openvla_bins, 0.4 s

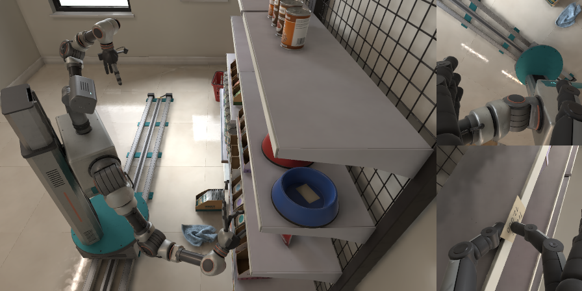R 103 284 1098, 56 -82 12, -83 -55 7, 4, tips 0 -13 145, 23 94 136, 0 9 146, -23 94 136. L -542 -366 1422, -1 74 67, 53 57 -63, 126, tips 0 76 145, 23 -74 147, 0 -74 147, -23 -74 147. Base. Camera 1633, 1 -74 -67

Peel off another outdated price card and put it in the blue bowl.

125 129 129 128 128 128 0 128 128 128 128 121 132 128 130 129 128 121 132 128 128 128 128 128 128 255 128 128 128 128 128 128 128 128 128 128 128 128 128 128 128
